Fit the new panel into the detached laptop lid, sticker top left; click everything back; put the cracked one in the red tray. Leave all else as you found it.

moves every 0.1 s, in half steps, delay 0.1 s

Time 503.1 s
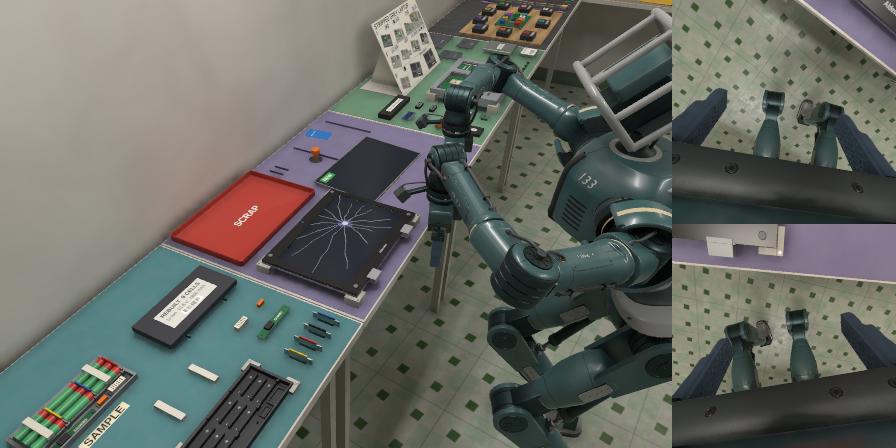C537 R573696557500600500518500598110e612652621 L553696487500600500518500598110e574652416

hold
R500496500 L500496500
R500486500e500486500 L500486500e500486500
R500472500e500472500 L500472500e500472500
R500460500e500462500 L500460500e500460500
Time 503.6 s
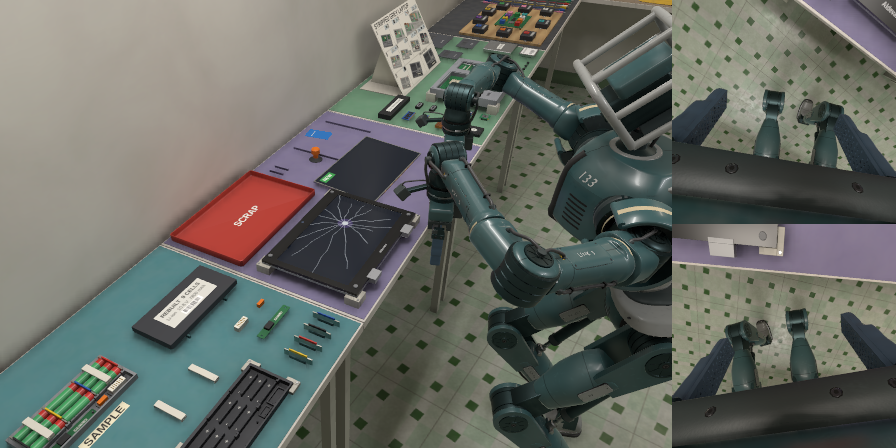C537 R573693557500600500518500598110e612649621 L553693487500600500518500598110e574649416

R500452500e500456500 L500452500e499456502
R500448500e500452500 L500448500e499454502
R500450500e500452500 L500452500e500454500
R500454500e500454500 L500454500e500454500
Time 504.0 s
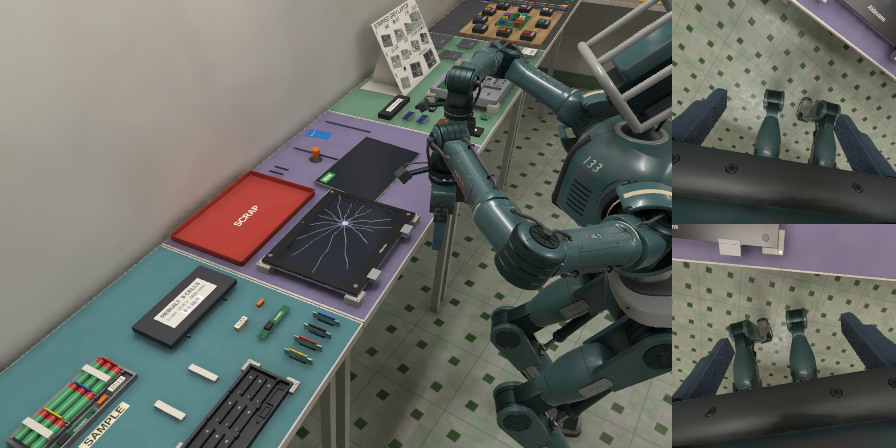C537 R573682557500600500518500598110e612639621 L553682487500600500518500598110e574640416

R500456500e500456500 L500456500e500454500
R500456500e500456500 L500454500e500454500
R500458500e500456500 L500456500e500456500
R500458500e500456500 L500458500e500456500
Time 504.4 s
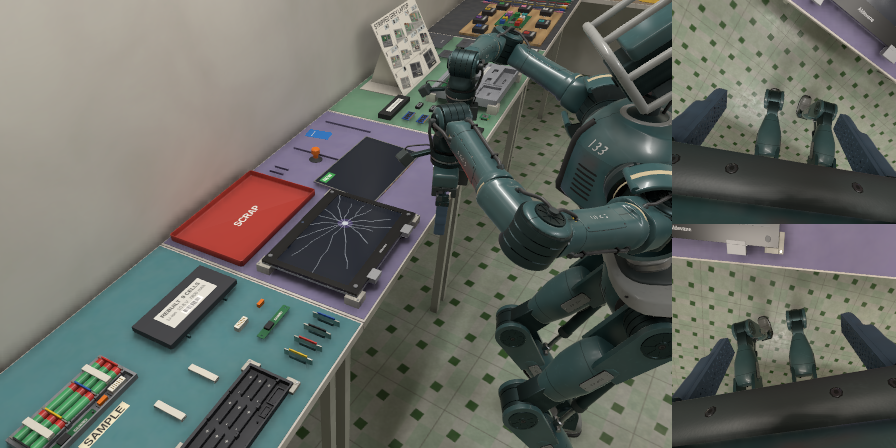C537 R573673557500600500518500598110e612630621 L553672487500600500518500598110e574630416

R500456500e500456500 L500458500e500456500
R500456500e500456500 L500458500e500456500
R500458500e500456500 L500458500e500458500
R500466500e500460500 L500464500e500460500
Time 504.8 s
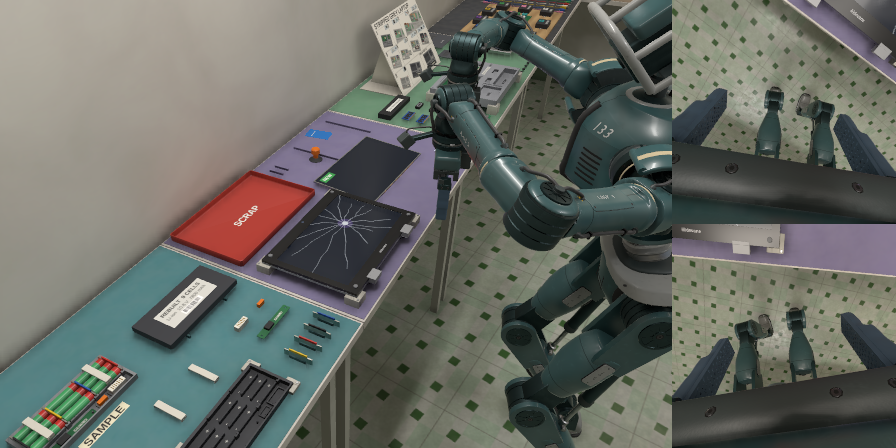C537 R573663557500600500518500598110e612620621 L553663487500600500518500598110e574620416

R500476500e499470502 L500476500e501470498
hold
hold
hold
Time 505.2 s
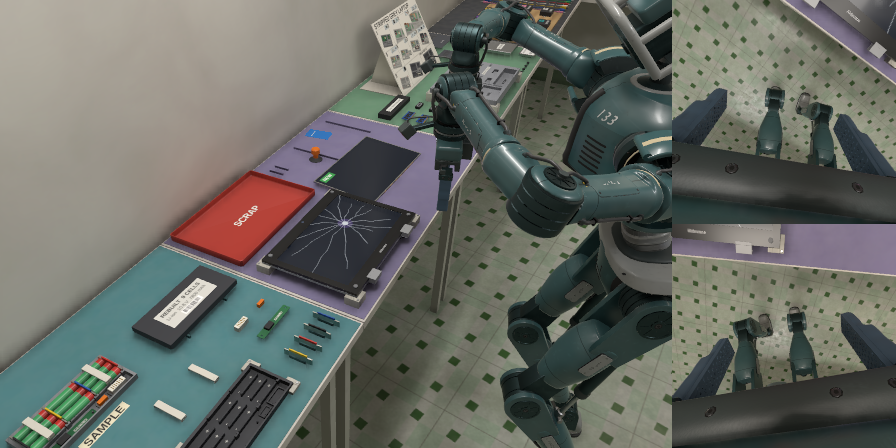C537 R573661557500600500518500598110e612616621 L553660487500600500518500598110e574617416

hold
hold
hold
B505503497
B515508492
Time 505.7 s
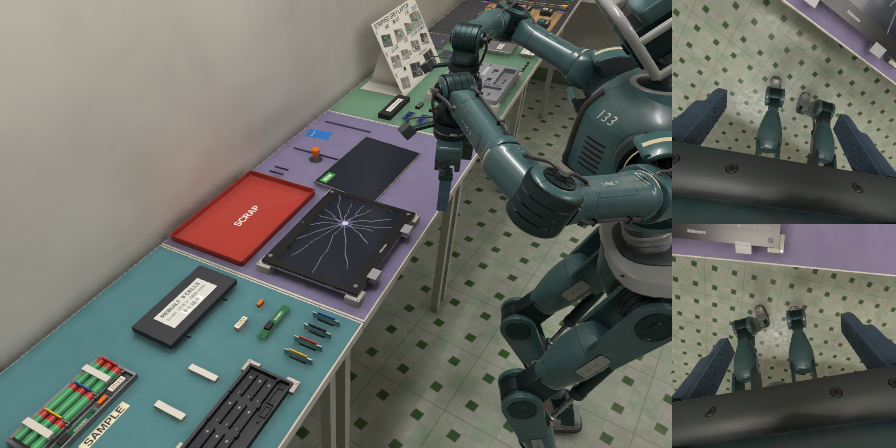C537 R573660557500600500518500598110e611616621 L553660487500600500518500598110e573617416

B526514487
B536519482
B545524477
B551527473
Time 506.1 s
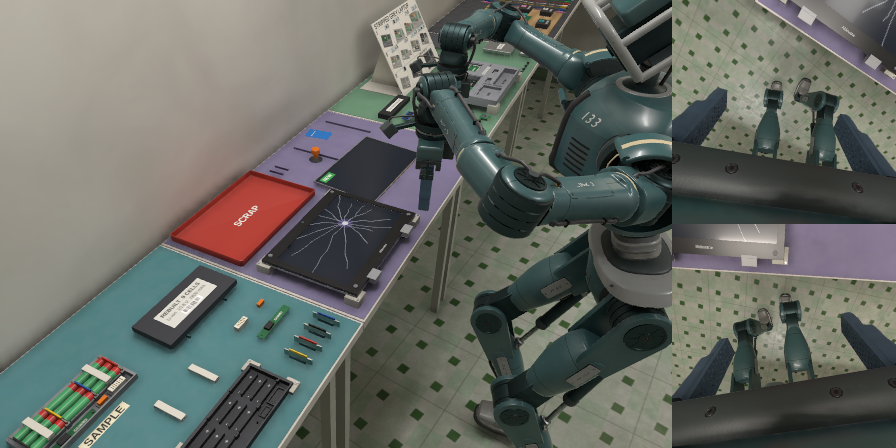C537 R563660557499600500522500597110e602616619 L539660488500600500522500598110e553616416

B556529471
B558530470
B558530470
B556529471
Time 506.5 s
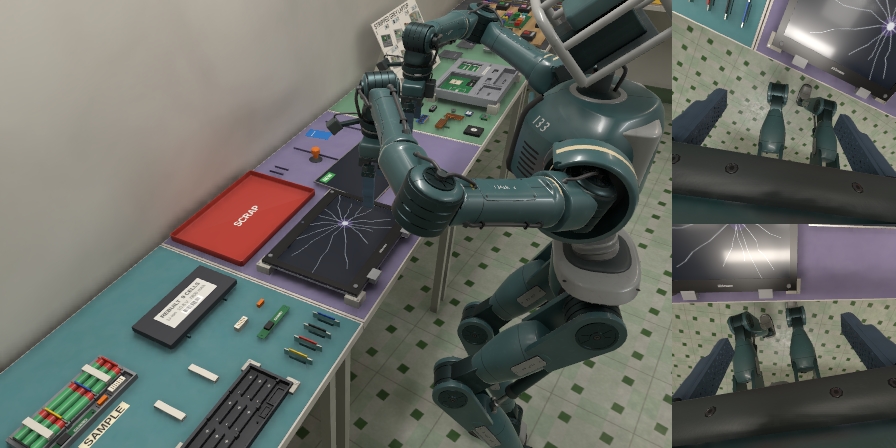C537 R541660558500600500531500595110e585616616 L512660491500600500531500595110e519616419

B553527473
B547525475
B539521479
B530516484
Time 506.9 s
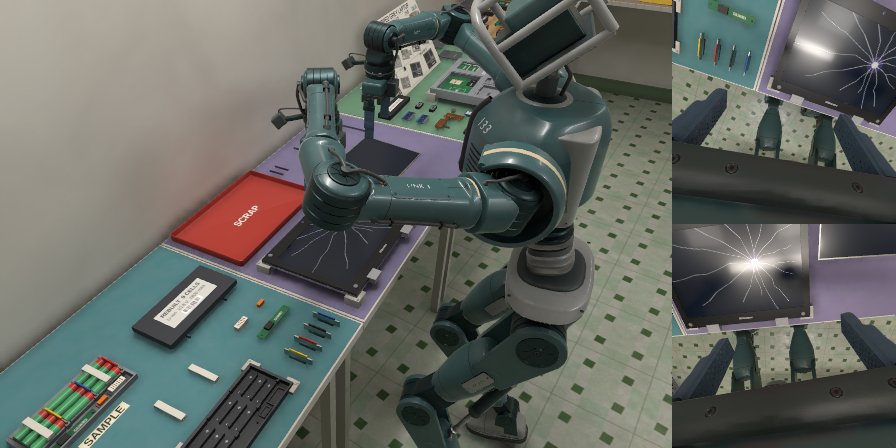C537 R524661560500600500538500593110e574616615 L490660496501600500537500593110e496617422

B519510490
B509505495
hold
hold
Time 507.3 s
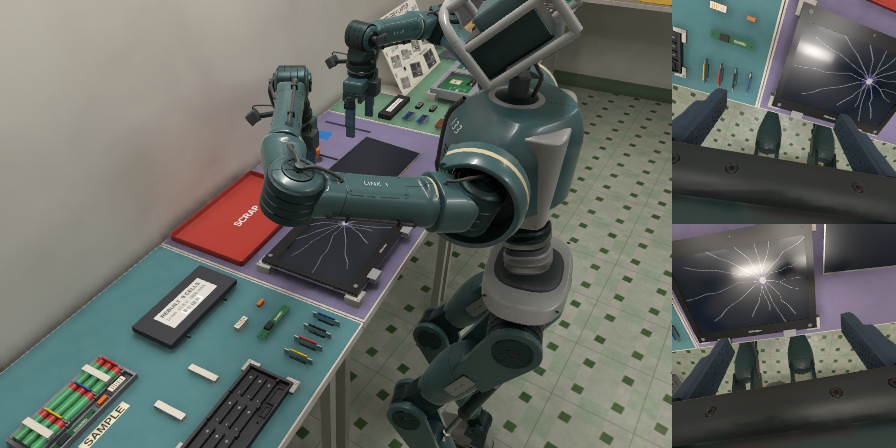C537 R515660562500600500541500591110e568616615 L479660499501600500540500591110e483617425

hold
hold
hold
hold
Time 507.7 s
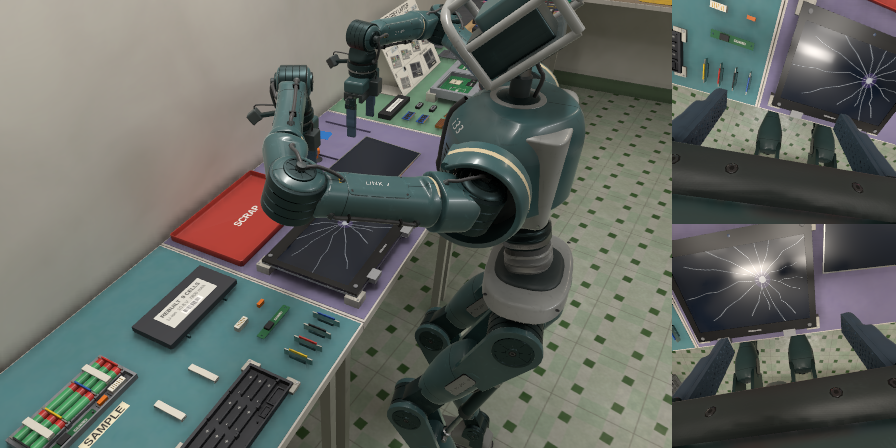C537 R516660562500600500541500591110e568616615 L480660499500600500540500591110e483617425

R506510500500500500460 L504510499500500500460
R513522499500500500460 L511522497500500500460
R521540500500502500460 L521540493500502500460
R530556498500504500460 L530556490500504500460
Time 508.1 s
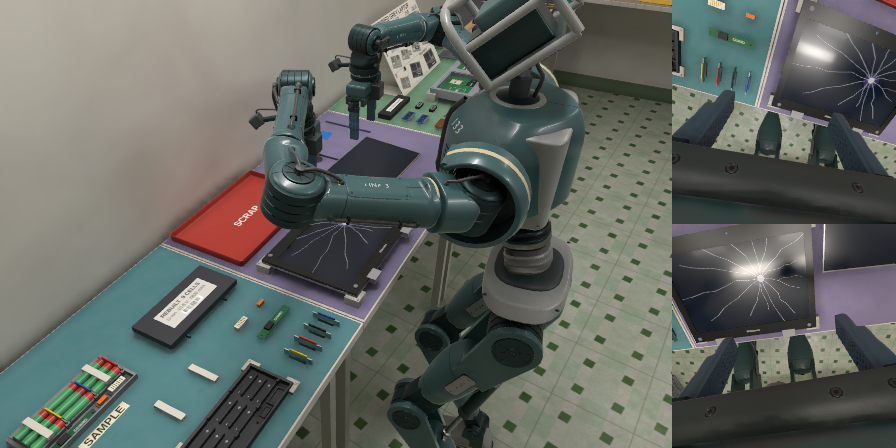C537 R518665562500600500541500591090e570619617 L482665498500600500541500591087e483618424

R540574499500504500460 L539574488500504500460
R548586499500502500460 L545586488500502500460
R550590499500504500460 L547590486500504500460
R548588499500504500462e525534513 L547588486500504500466e498532493
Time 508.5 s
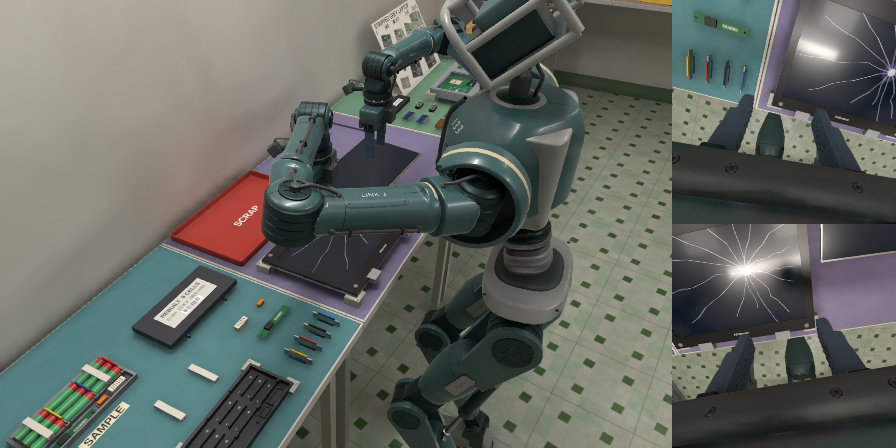C537 R528682561500600500544500590055e575627620 L491682495500600500543500590051e482626421

R551590497500504500500 L547588486500504500500e497532495
R552592498 L547590486500504500500e496540499
R552592500500504500500 L547592486501504498500e496546505
R550590499e517524505 L547590488e498546508
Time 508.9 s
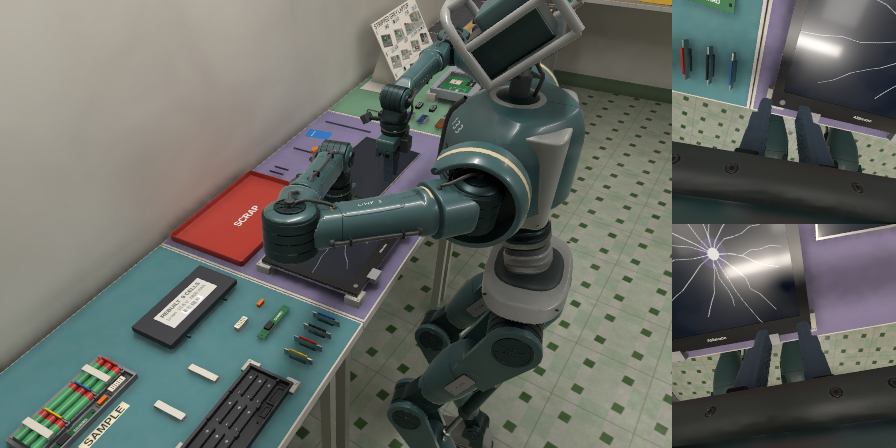C537 R539702561500600500546500589026e580635623 L501702492500600500546500589026e482635421

R544580498501502498500e516542502 L541580488500504500500
R535564499502502499500e517546505 L534564489
R527546499e512534501 L525544492500502500500
R516528500e506514500 L516528496
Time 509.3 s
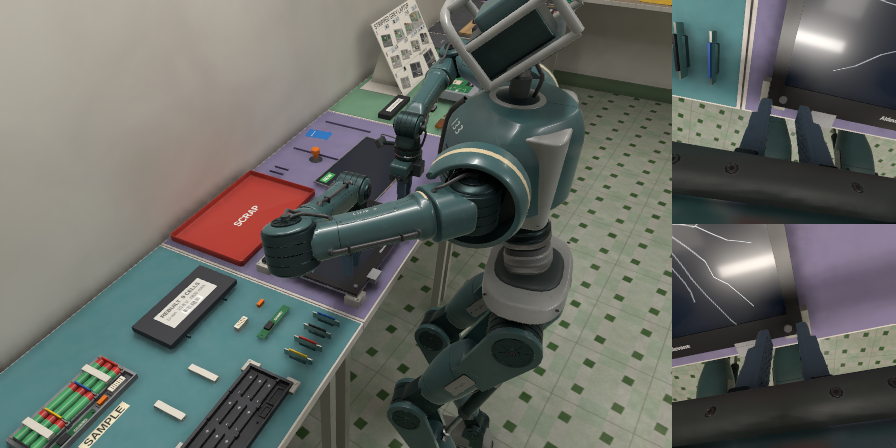C537 R547716560500600500547500588026e583643623 L509716490500600500548500588026e481642423

R508514500 L507514498
hold
L500500500
R500498500500502500500
hold
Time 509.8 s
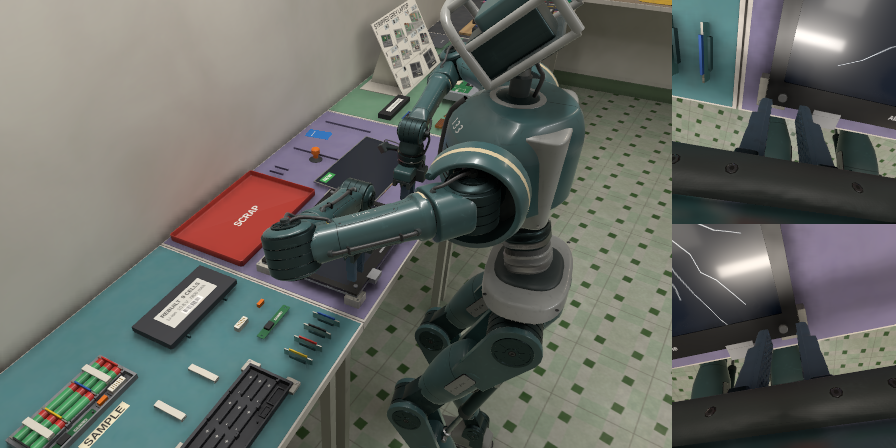C537 R548718560500600500547500588026e584644623 L510718490500600500548500588026e481644423

hold
R501516498 L498516499
R503532497 L496530501
R504540495 L498540501
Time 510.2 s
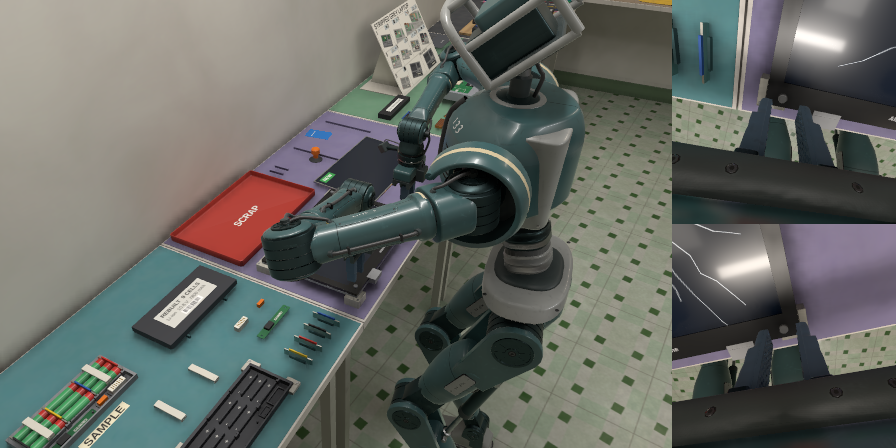C537 R548720560500600500548500588026e583645623 L509720490500600500548500588026e482645424

R504538495 L498540499
R503528497 L500530500
R500518500 L500518500
R500510500
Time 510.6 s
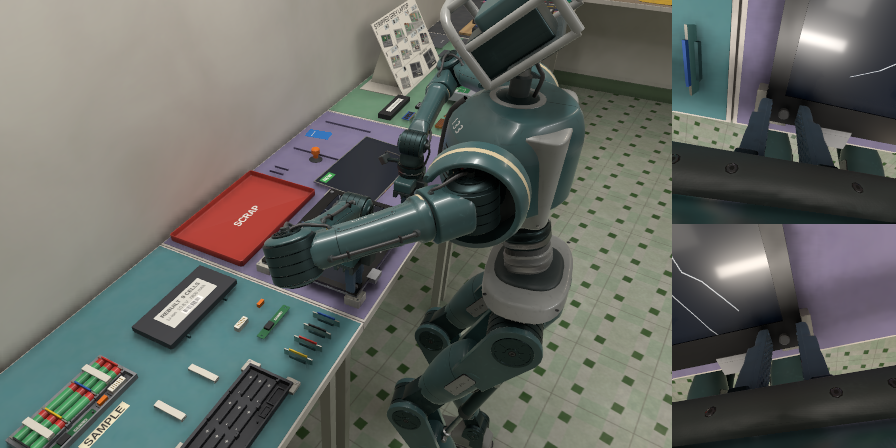C537 R548726559500600500548500588026e583648622 L509727490500600500548500588026e482649424

hold
R500510500500500500474 L500508500500500500474
hold
hold
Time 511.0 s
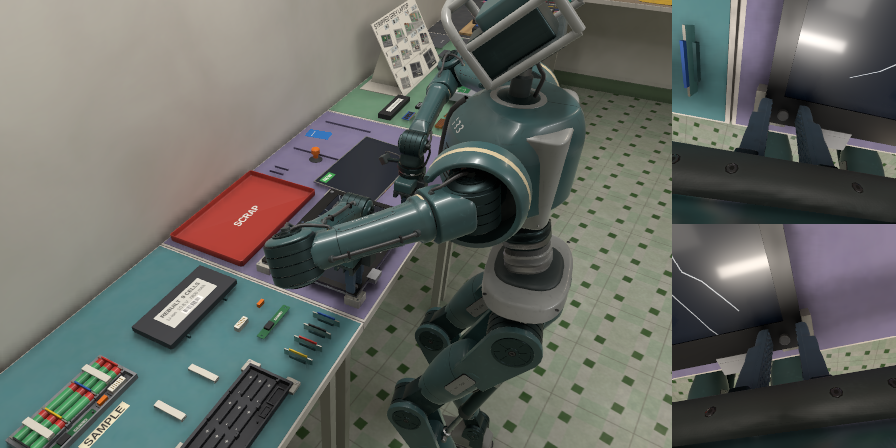C537 R548726559499600499548501588018e583648622 L509727490499600500548500588021e482649424

hold
hold
hold
hold
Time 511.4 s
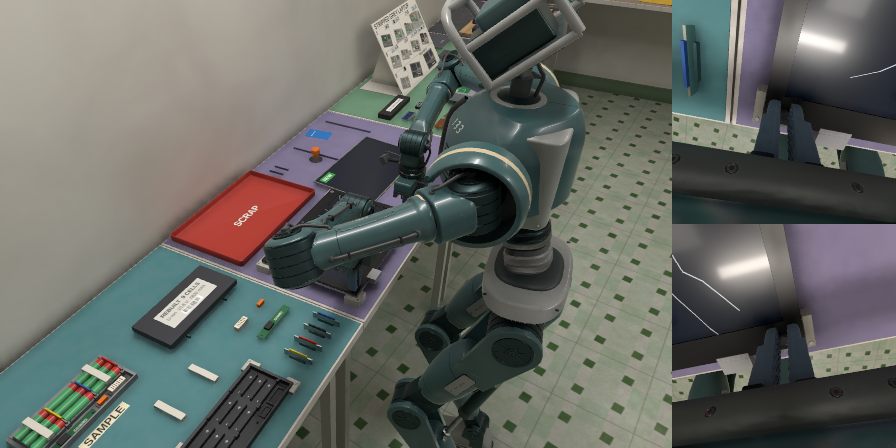C537 R548726559499600500548500588009e583648622 L509727490499600500548500588009e482649424

hold
R500508500496500491500 L500506500496498491500
R500506500491500481500 L500504500491498481500
R500504500487500478500 L500504500487500478500
R500502500488502482500 L500504500490500483500
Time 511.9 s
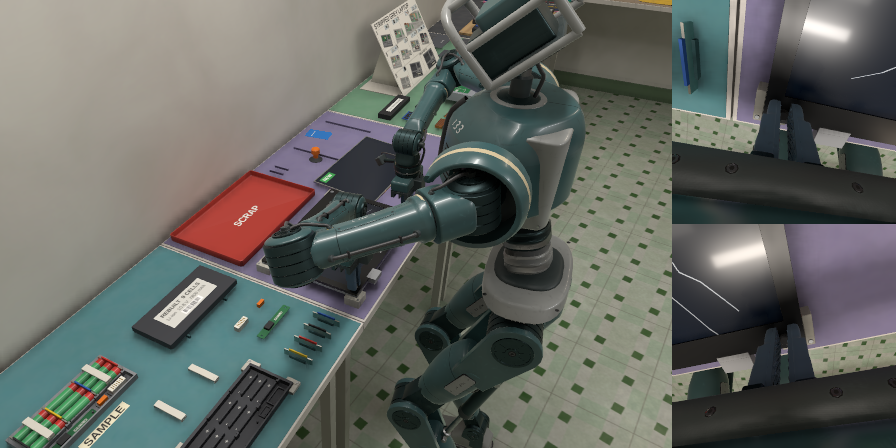C537 R548726559510599495548500588009e582648622 L509726490510599495547500588009e482648425

R500500500497500495500 L500502500497500495500
R500498500508500510500 L500500500506500510500
R500490500512500518500 L500492500510500517500
R500480500509500519500 L500482500511500520500e500484492
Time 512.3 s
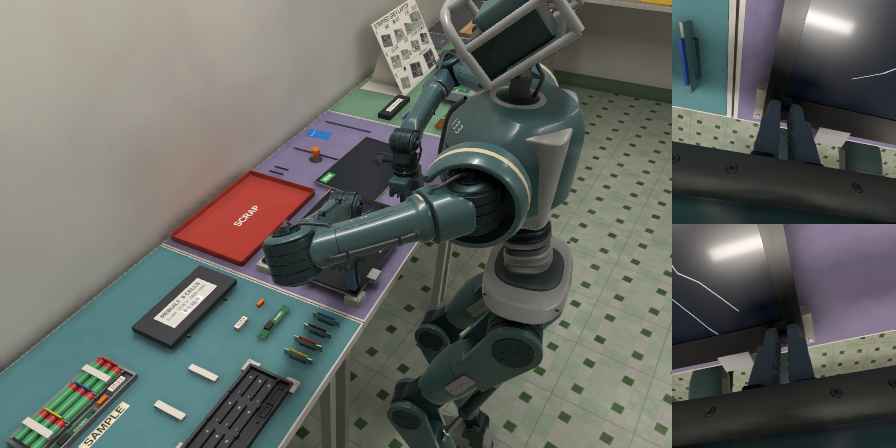C537 R548725559505600497548500588009e582648622 L509726490506600497547500588009e482648425

R500474500507500512500 L500474500507500512500
R500474500 L500472500503500505500
R500482500 L500482500
hold
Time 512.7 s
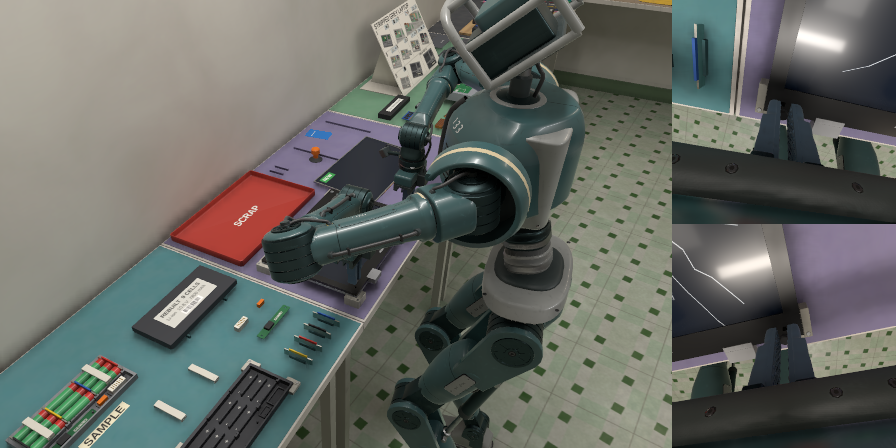C537 R548720559500600500548500588009e583646623 L509721490500600500547500588009e482645424

hold
hold
hold
R506500510 L490500497
R512500524 L475500491
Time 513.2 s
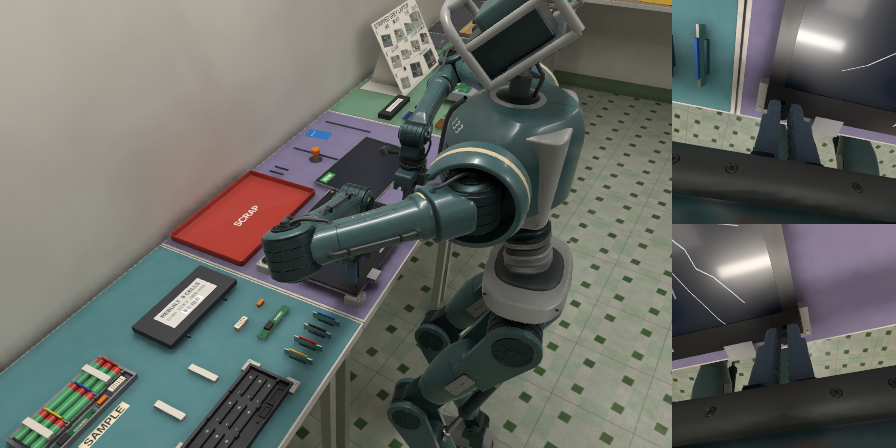C537 R549720560500600500548500588009e584645623 L508721490500600500547500588009e482645423

R525500546 L452500485
R534504563 L431500479
R537516568 L416502475
R534528563 L408504473
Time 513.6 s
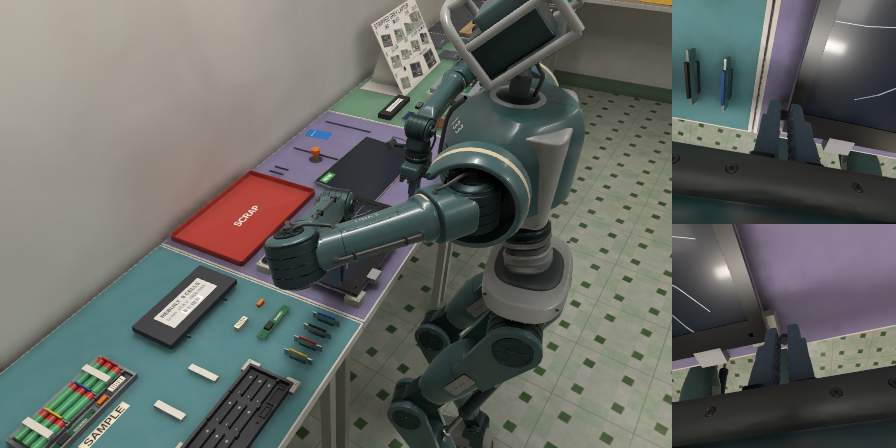C537 R554720570500600500548500588009e597643625 L497721486500600500547500588009e483643418

R525544544 L416516475
R514552525e511506499 L433532479
R508546510 L458544486499500502500
R501532502 L479548494e498514508
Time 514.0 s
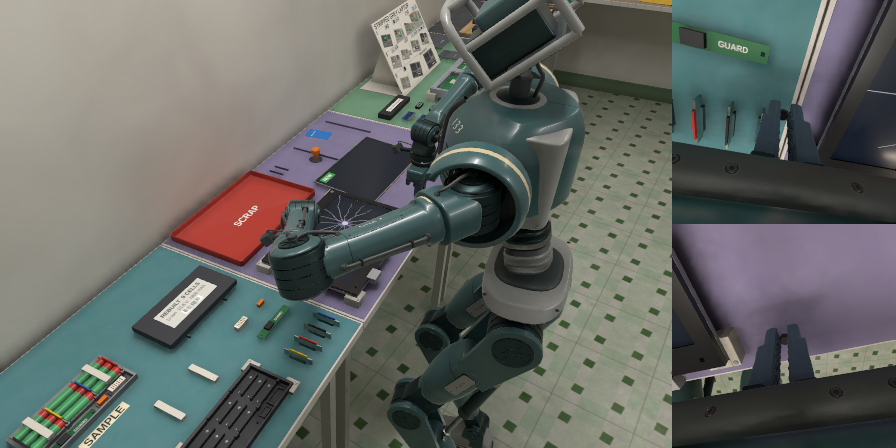C537 R558731578500600500548500588009e607644626 L480727481500600500547500588009e486644412

R501520498 L494542498e496514513
R500512500 L498532499e498512508
L500520500e499508504
L500510500
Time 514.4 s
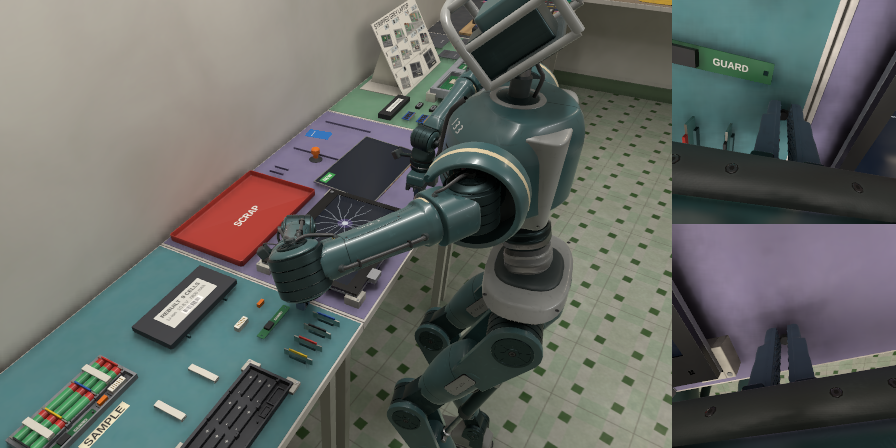C537 R558733578500600500548500588009e606645626 L479734481500600500547500588009e485646414

hold
L500506500
hold
hold
R500506500500500500517 L500506500500500500517
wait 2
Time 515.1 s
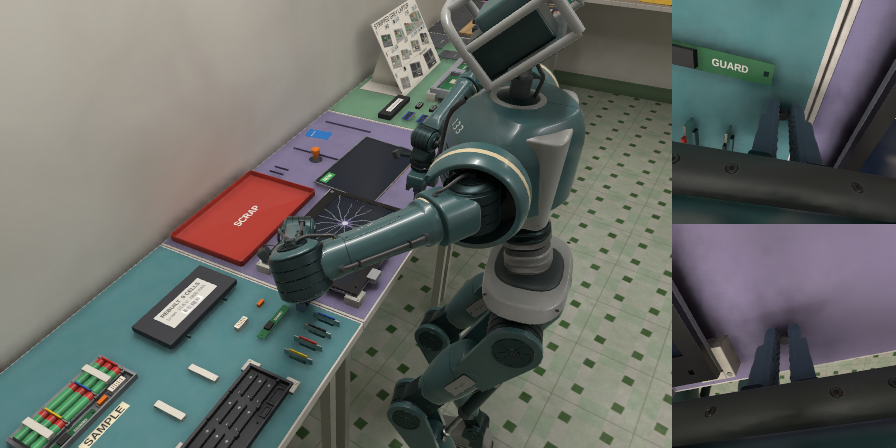C537 R558734578500600500548500588020e606645625 L479734481500600500547500588021e485646414

hold
hold
hold
R500484500 L500484500
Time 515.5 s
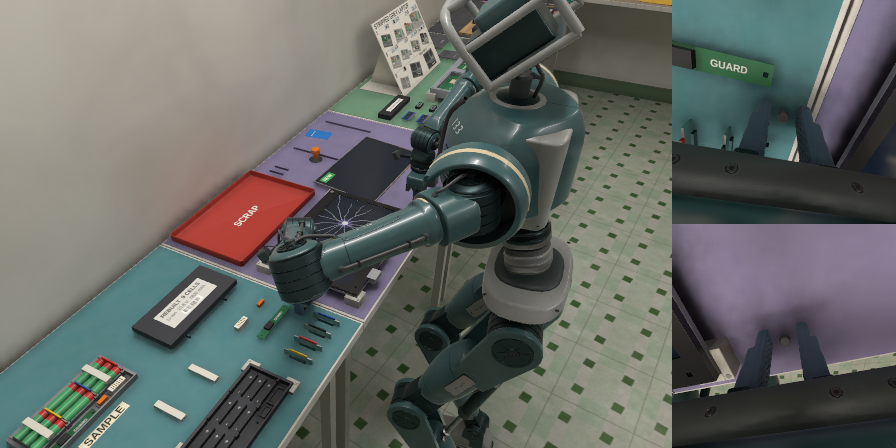C537 R558734578500600500548500588026e606645625 L479734481500600500547500588026e485646414

R500458500 L500458500
R498450499 L499450502
R496464499 L499464504
R485476502 L489476516
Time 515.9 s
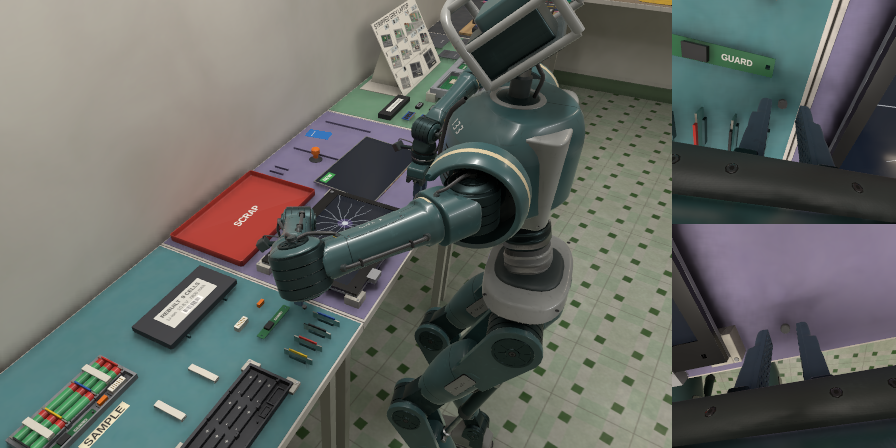C537 R558725578499600500548500588026e609642626 L479726481500600500547500588026e485643412

R465478505 L480476534
R442478509 L469476554
R420482511 L456480575e475490570
R405486513e420490497 L449484588
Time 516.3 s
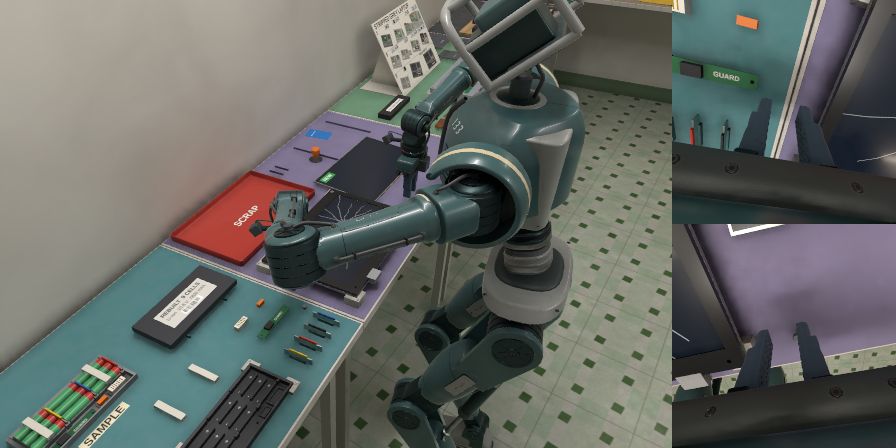C537 R547721580500600500548500588026e601641626 L473721492500600500547500588026e482641422

R399490514 L445486595
R396492515 L448488589
R401492514498500499500 L455492581
R401492514 L463492565
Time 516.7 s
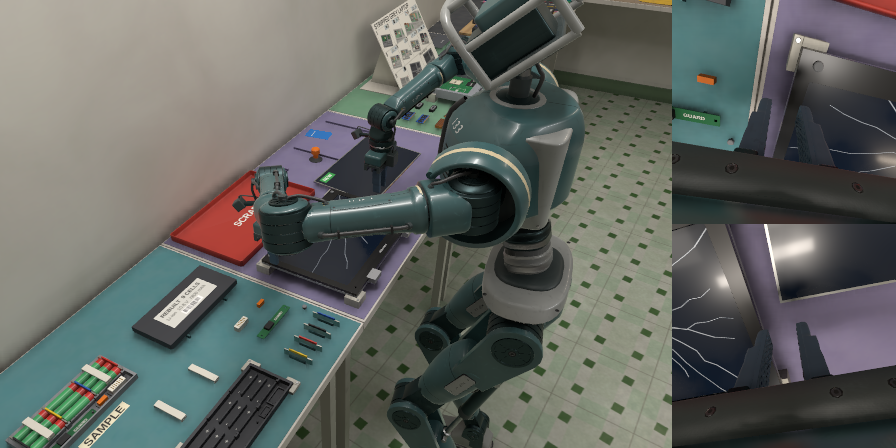C537 R528719582500600500548499588026e587640624 L463719509500600500547500588026e479642437

R398492515 L476494543
R403492513 L485496523
R414494511 L493500509
R433496509e451498476
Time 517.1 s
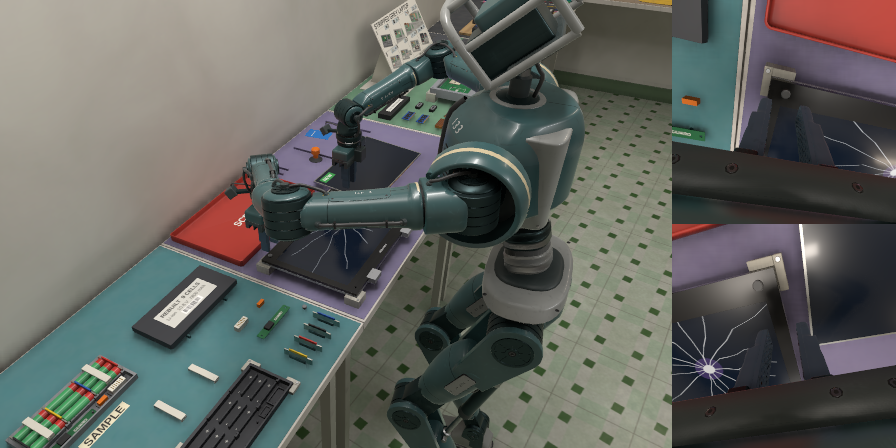C537 R507717585501600500548500588026e572641620 L459718517500600500547500588026e479643448

R457496507e467494483
R476496504
hold
hold
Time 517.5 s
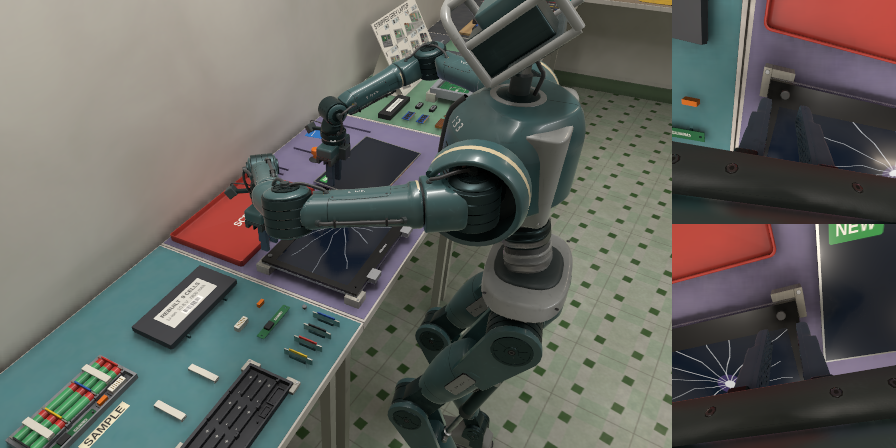C537 R498717586501600500548500588026e564640616 L459718517500600500547500588026e479642448

R499500502
hold
R500508500 L500508500
R500524500 L500522500
R498538499 L502534501
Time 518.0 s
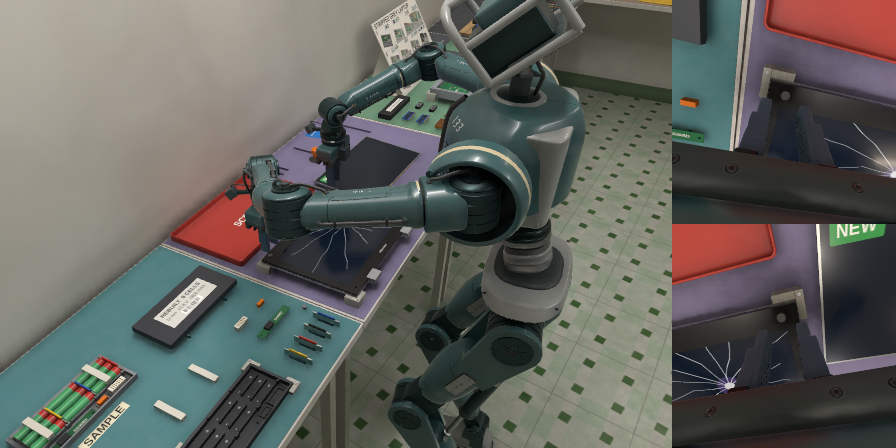C537 R498718586500600500548500588026e564641616 L459719517500600500547500588026e479643448

R498542499 L502540501
R500536500 L502536501
R500524500 L500524500
R501514498 L500512500
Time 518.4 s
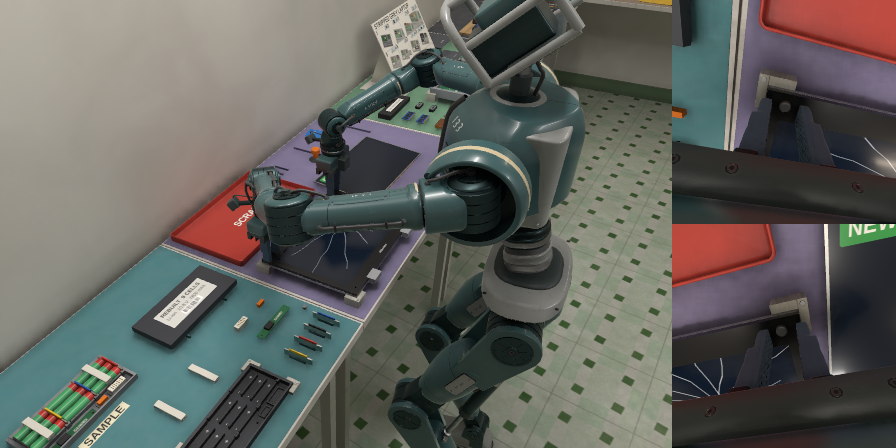C537 R498726586500600500548500588026e563645614 L459727517500600500547500588026e479647449

hold
L500508500
R500508500500500500474 L500508500500500500474
hold
hold
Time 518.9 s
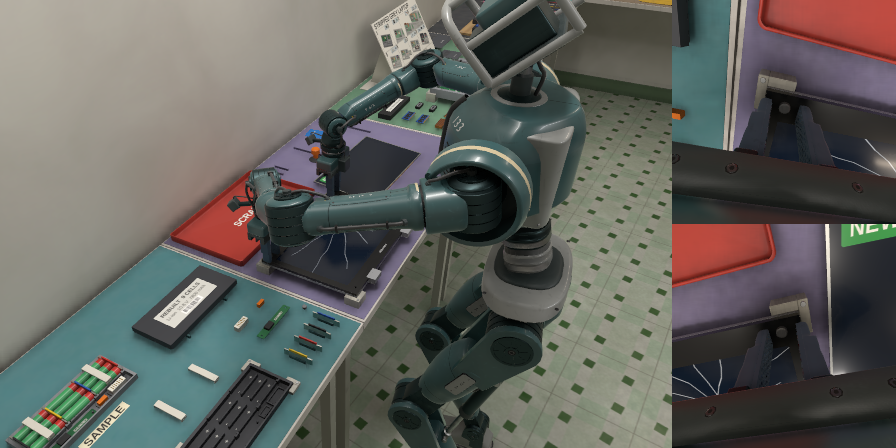C537 R498726586499600500548501588019e563645614 L459727517500600500547500588019e479647449

hold
hold
hold
hold
hold
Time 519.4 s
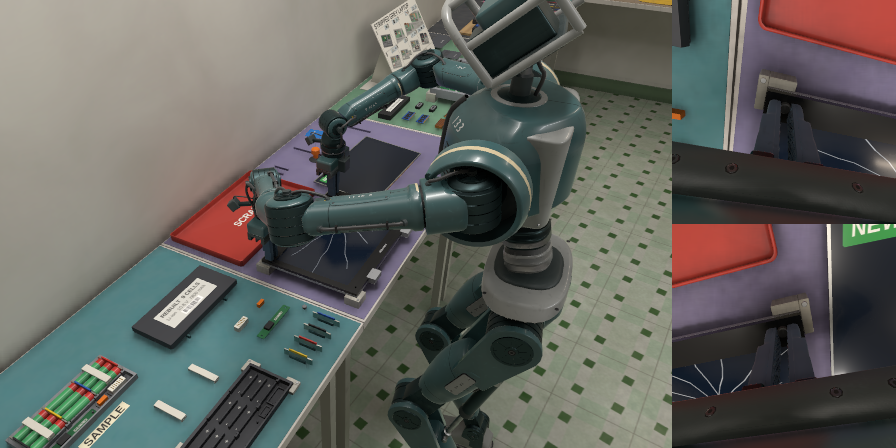C537 R498726586499600500548500588009e563645614 L459727517499600500547500588009e479647449

R502506501504500507500 L500506500504500507500
R502504501510500515500 L500506500508500515500
R499504502511500520500 L500504500511500520500
R499502502510500517500 L500504500510500517500
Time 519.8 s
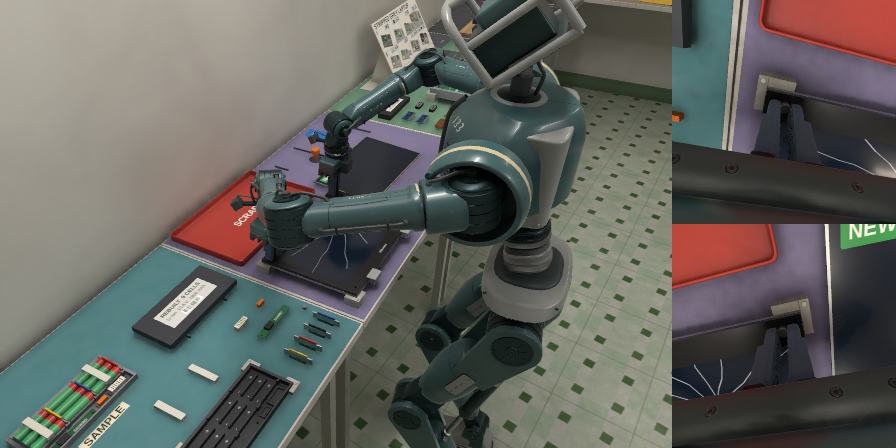C537 R498726586490599505548500588009e566644616 L459726517490599505547500588009e479647446

R499502502503500503500 L500502500503500505500
R501500502495500488500 L500500500494500490500
R501492502489500480500 L500492500489500480500
R500480500489500480500 L500482500489500480500e498492529
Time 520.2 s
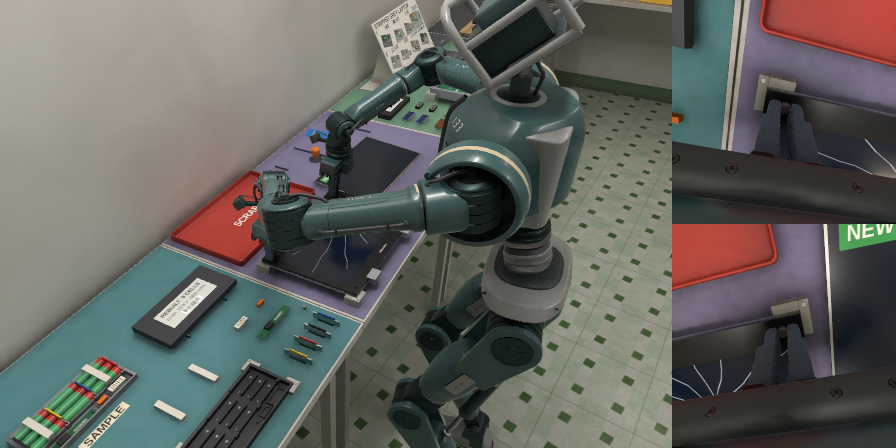C537 R498725586494600503548500588009e565644616 L459726517494600503547500588009e479647447

R500472500493500488500 L500472500493500488500e497484518
R501470498 L500472500497500495500e498482501
R500480500e501484502 L501482498
hold
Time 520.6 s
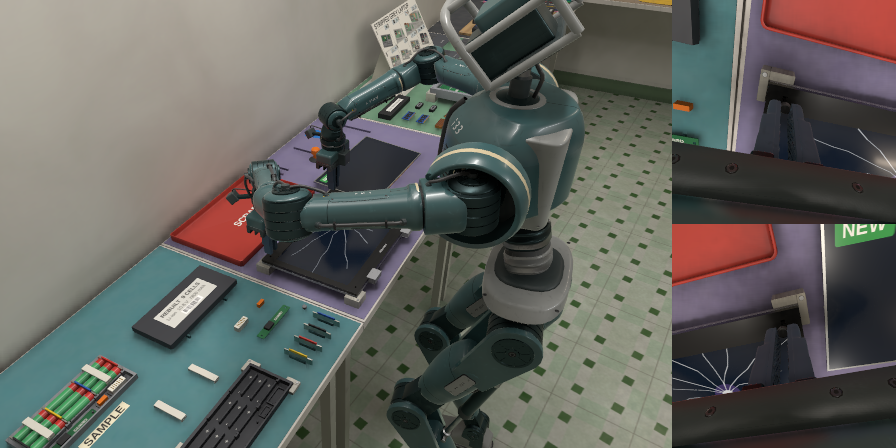C537 R498720586500600500548500588009e564642615 L459721517500600500547500588009e479643448

hold
L500502500
R502500501 L498500499
R513500499 L495500488
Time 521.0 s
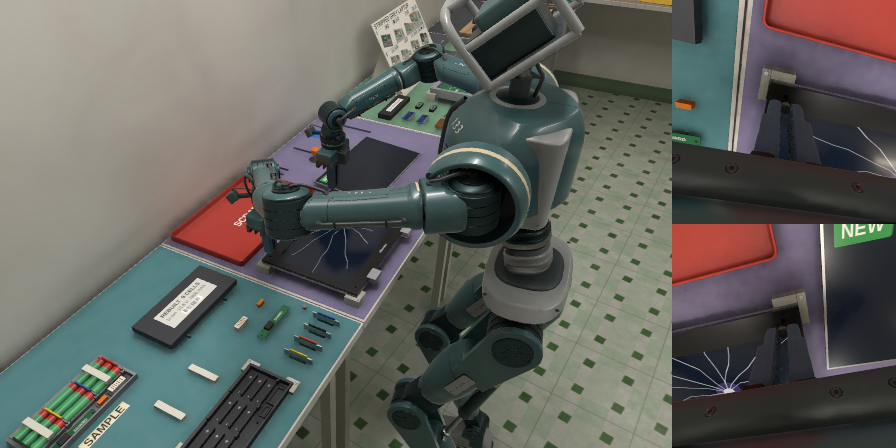C537 R498720586500600500548500588009e564642615 L459721517500600500547500588009e479643448

R527500499 L487500473
R552500500 L476500450
R574500502 L468502429
R593500503 L466512422
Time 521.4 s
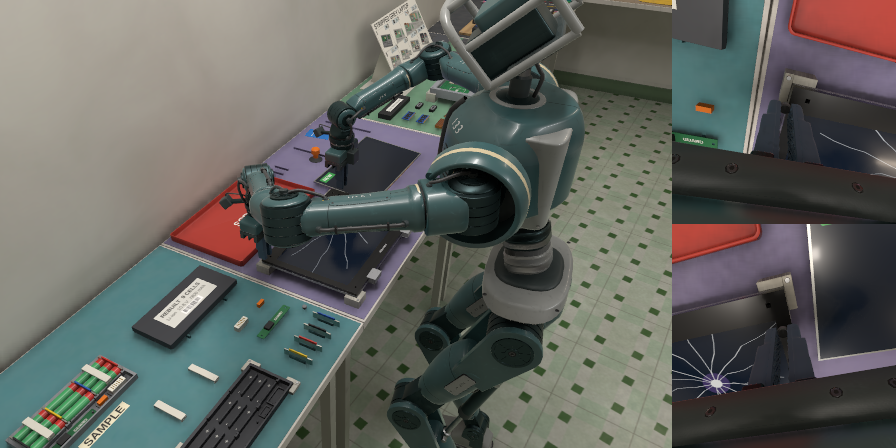C537 R506720586499600500548500588009e568641618 L455721509500600500547500588009e479643444

R603500502 L467524431
R610502501 L474538451
R612502500501500498500 L483548470
R612502500 L494548486
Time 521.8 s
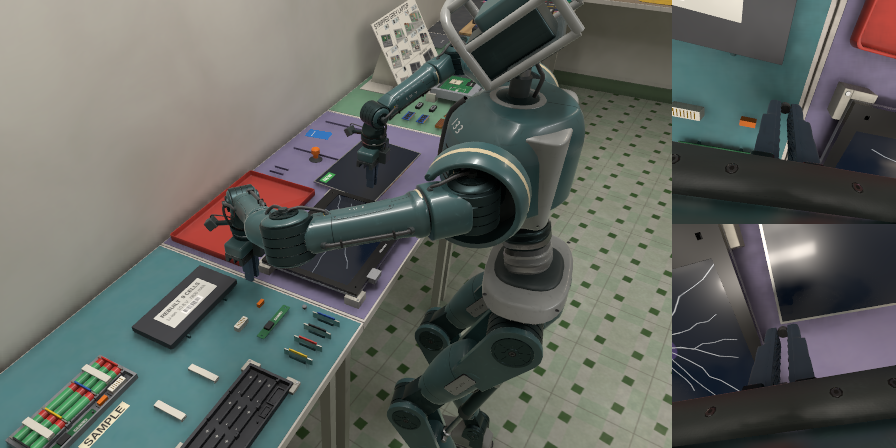C537 R531720587499600500548500588009e592640625 L449728496500600500547500588009e480647433

R612500502 L499540496e502516507
R612502502 L500524500e500506508
R608506501 L500512500
R591518500501500498500
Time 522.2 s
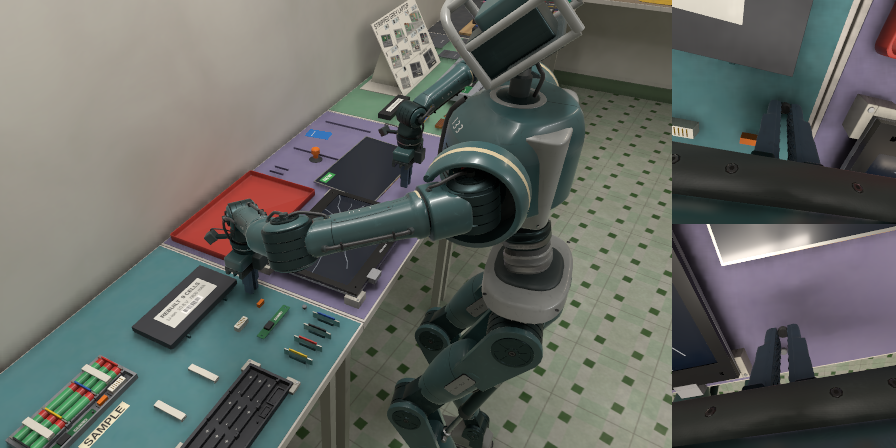C537 R552720587499600500548500588009e609640626 L448734495500600500547500588009e480649434

R570532501
R545544502
R524548503
R508544500
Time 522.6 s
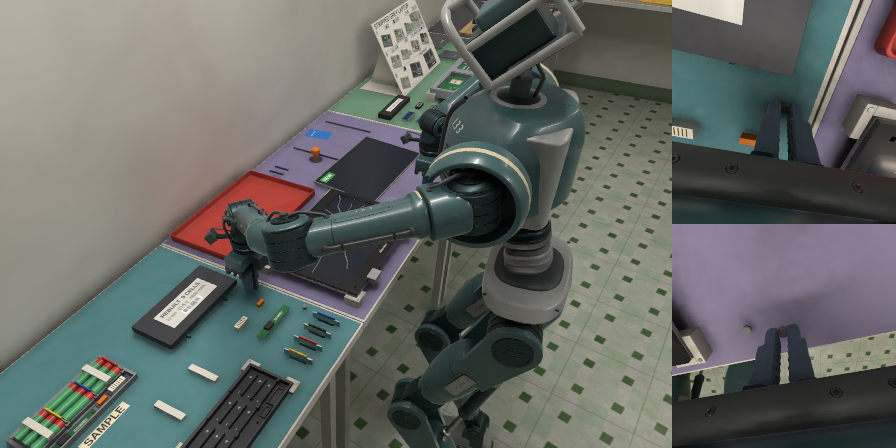C537 R566729587500600500548500588009e623641623 L448734495500600500547500588009e480649434

R502532501
R500520500
R498510501
hold
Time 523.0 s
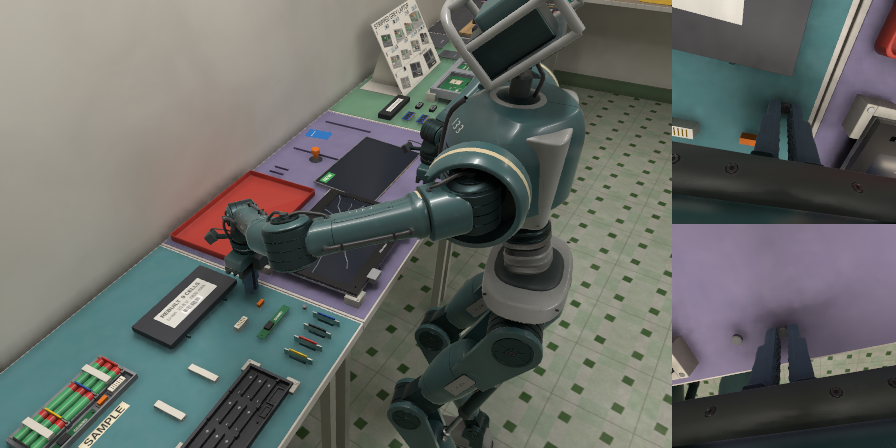C537 R566733587500600500548500588009e621642624 L448734495500600500547500588009e480649434

hold
R498506501500500500517 L502506501500500500517
hold
hold
hold
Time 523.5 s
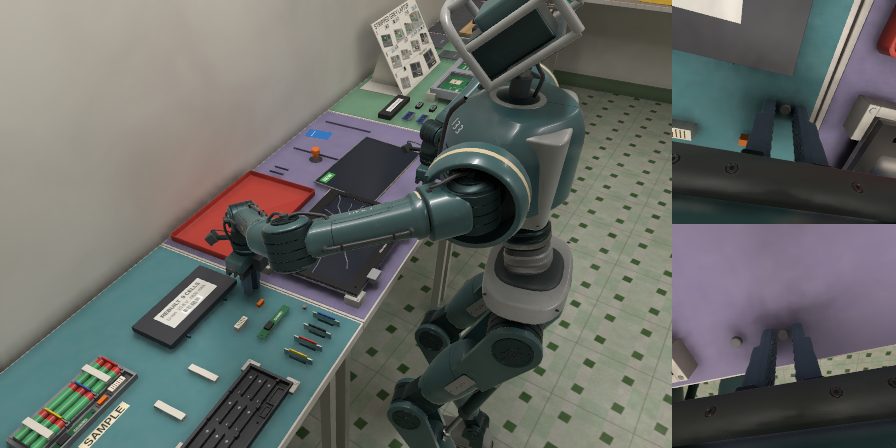C537 R566734587500600500548500588026e620642624 L449735495500600500547500588026e480649434

R501484498 L500484500
R500458500 L500458500
R499450498 L500450500
R499466496 L504462501
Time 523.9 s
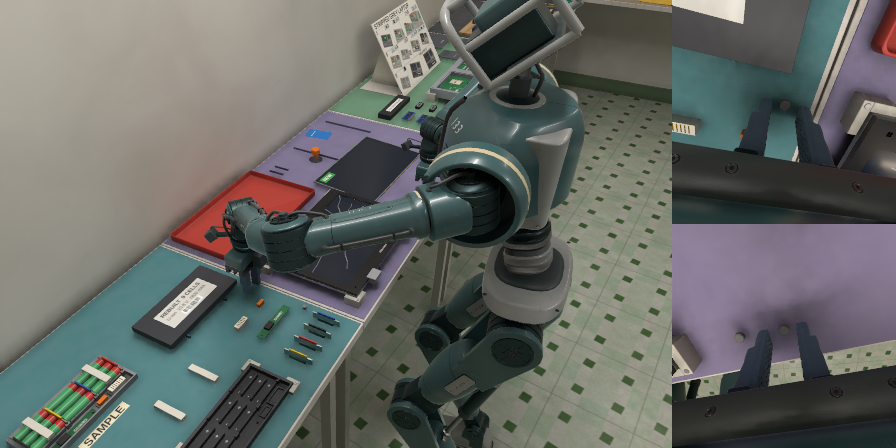C537 R566728587500600500548500588026e623640623 L449729495499600500547500588026e480646432

R492478490 L514478508503500497500
R480478476 L530480519505500495500
R467478456500500500528e436502513 L550480528510500494474
R457482436e403504515 L572484539515500492500
